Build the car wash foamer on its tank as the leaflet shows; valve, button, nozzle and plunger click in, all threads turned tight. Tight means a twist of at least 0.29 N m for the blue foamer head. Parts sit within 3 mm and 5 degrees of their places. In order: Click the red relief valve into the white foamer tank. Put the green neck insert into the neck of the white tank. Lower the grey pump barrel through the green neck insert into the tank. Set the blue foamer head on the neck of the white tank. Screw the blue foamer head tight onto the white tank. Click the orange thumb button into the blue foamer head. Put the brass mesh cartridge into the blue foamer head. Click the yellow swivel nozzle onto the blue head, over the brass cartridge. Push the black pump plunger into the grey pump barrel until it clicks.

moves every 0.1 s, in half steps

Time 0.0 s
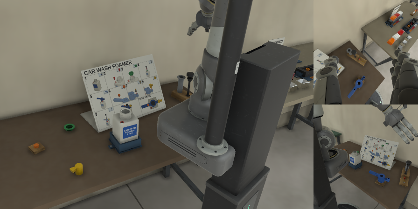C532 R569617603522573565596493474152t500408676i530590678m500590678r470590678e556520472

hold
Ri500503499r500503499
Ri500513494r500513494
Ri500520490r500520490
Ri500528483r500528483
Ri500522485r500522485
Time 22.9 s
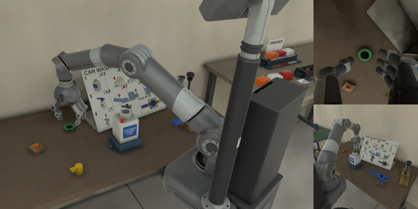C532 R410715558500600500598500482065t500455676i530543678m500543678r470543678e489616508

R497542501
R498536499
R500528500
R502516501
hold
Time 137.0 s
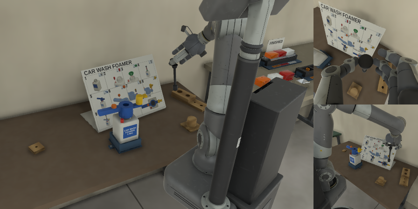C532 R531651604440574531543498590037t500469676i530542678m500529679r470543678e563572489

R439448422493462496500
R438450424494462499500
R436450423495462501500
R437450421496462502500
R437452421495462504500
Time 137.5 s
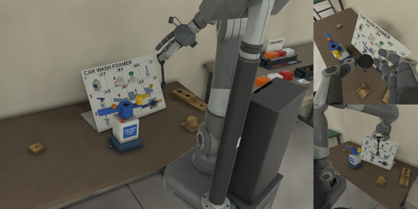C532 R514637582434575507510500599037t500469676i530542678m500529679r470543678e563570480

R435456420496464507500
R434458419498464508500
R433460417498466508500
R431462416497468510500
R429470412497470512500
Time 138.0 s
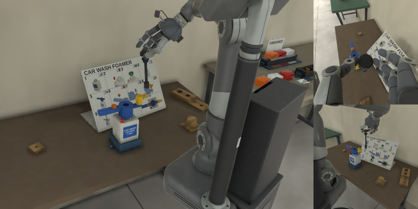C532 R496626558430570484480501598037t500469676i530542678m500529679r470543678e563570473

R431480413497472512500
R431500413498476511500
R437520421499482509500
R458540445499488506500
R480548474
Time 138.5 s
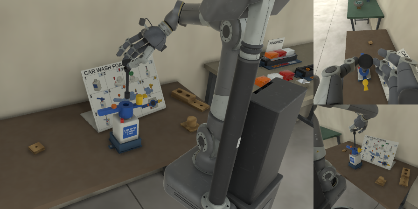C532 R480631539429565472463500593037t500469676i530542678m500529679r470543678e564570467

R494532494
hold
hold
R502500501
hold
R500500500
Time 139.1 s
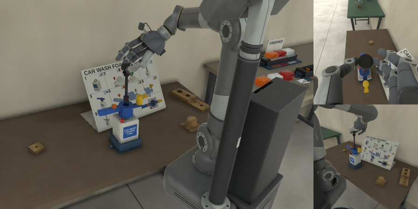C532 R480633538429564472463500593037t500469676i530542678m500529679r470543678e564570467

R500504500
R497510501
R497514501
R500516500
R500516500
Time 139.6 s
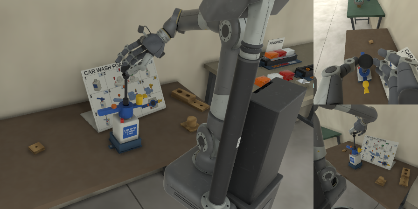C532 R480637538429564472463500593037t500469676i530542678m500529679r470543678e564570468

R500516500
R500512500
hold
hold
hold
R500528500
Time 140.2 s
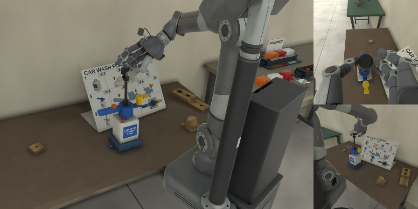C532 R480639538429564472463500593037t500469676i530542678m500529679r470543678e564570469

R500558500
R500574500
R500574500
R500574500
R500570500
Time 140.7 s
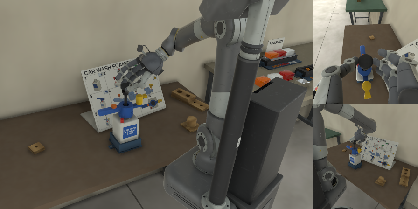C532 R479657538429564471463500593037t500469676i530542678m500529679r470543678e561570475

R502556501
R503540499
R501532498
R500528500
R500516500
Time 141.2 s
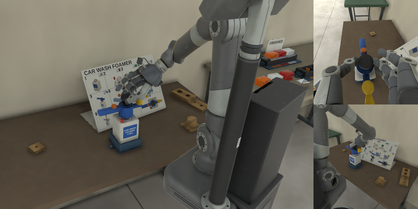C532 R480669538429564472463500593037t500469676i530542678m500529679r470543678e558570481

R500504500
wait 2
Rt500501500m500498500
Rt500501500m500499500
Rt500499500i500501500m500501500r500501500
Rt500498500i500503500m500501500r500503500
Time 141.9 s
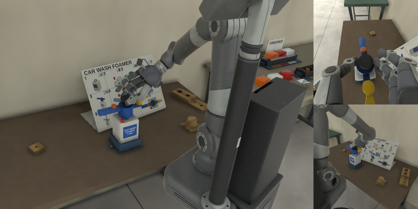C532 R480670538429564472463500593040t500467677i530543678m500531679r470543678e558570481

Rt500497500i500504500m500502500r500504500
Rt500496500i500505500m500504500r500505500
Rt500489499i500505500m500511499r500505500
Rt500491499i500502500r500502500
Ri500498500r500499500
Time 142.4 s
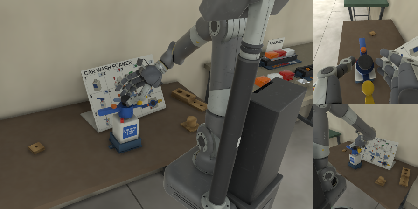C532 R480670538429564472463500593059t500458676i530548678m500540678r470548678e558570481

Ri500495500r500496500
Rt500499500i500494500r500494500
Rr500494500
R500496500
R500478500
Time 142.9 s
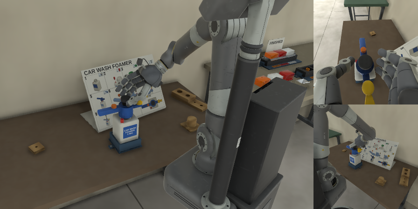C532 R480669538429564472463500593062t500456676i530542678m500542678r470542678e558570481

R500462504
R494466522
R489482542
R485498549
R489508542
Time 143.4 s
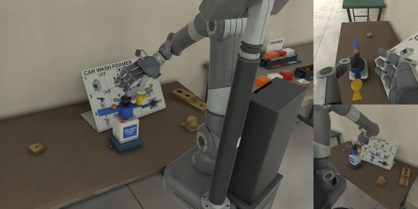C532 R477664547429565472463500593062t500456676i530542678m500542678r470541678e557571484

R494516522
R499522506
R501524498
R500532500
R500534500
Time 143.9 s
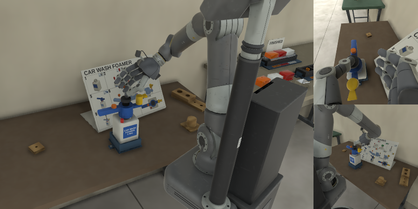C532 R477666549428563470464503593062t500456675i530542678m500542678r470541678e555572490

Rt500500501
hold
hold
R509494493507500500500t500490502i500508500m500509500r500509500
R520460486502500501500t500479501i500517500m500517500r500518500
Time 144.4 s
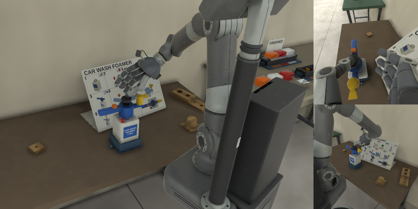C532 R478664548429563469464506593070t500453676i530546678m500546678r470545678e555572490

R543438467t500476500i500517500m500517500r500518500
R566438451504498500500t500487499
R575446440t500496499
R572452436
R572456433t500501500
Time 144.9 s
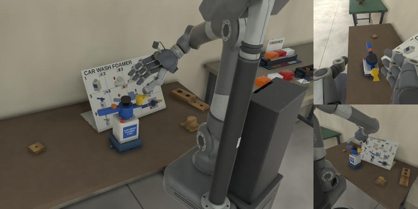C532 R496649534428563470464504593100t500437676i530560678m500560678r470560678e565570467

R566462435
R544476452497498501500
R522490474
R513496487e493502484
R513494487e476502481
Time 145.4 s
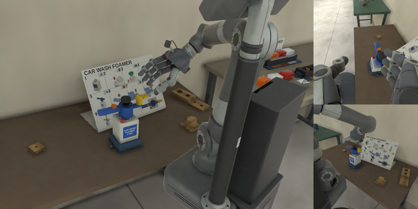C532 R505644524428562469464504593100t500437676i530560678m500560678r470560678e570571452

R511494485e463502480
R508498491498500499500e468502488
hold
hold
hold
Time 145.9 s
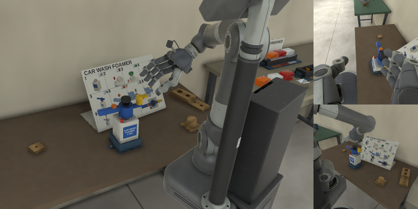C532 R507644522428562469464505593100t500437676i530560678m500560678r470560678e564572449

hold
hold
hold
hold
hold
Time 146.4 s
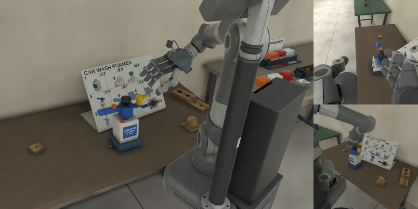C532 R507644522428562469464505593100t500437676i530560678m500560678r470560678e564572449

hold
hold
hold
hold
hold
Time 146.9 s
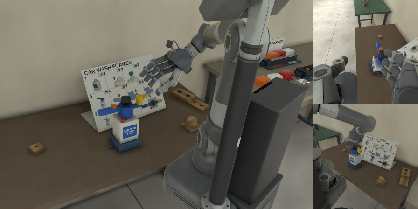C532 R507644522428562469464505593100t500437676i530560678m500560678r470560678e564572449

done
